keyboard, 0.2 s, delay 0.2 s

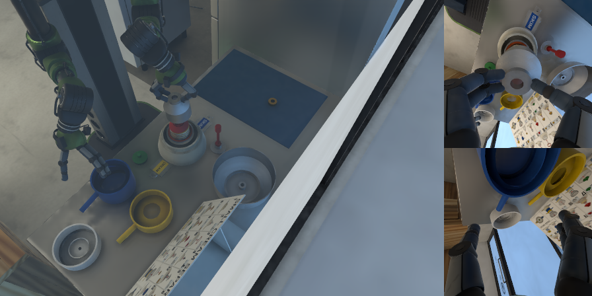R -409 901 472, 23 76 -60, 94 -32 -5, 126, tips 0 -75 146, 12 74 147, -12 74 147. L -139 806 683, 0 100 0, 97 0 -25, 36, tips 0 26 129, 12 -27 130, -12 -26 130. Base. Camera 1844, 1 85 53, 100 -1 0

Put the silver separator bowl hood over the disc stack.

L> f14 j3 x15
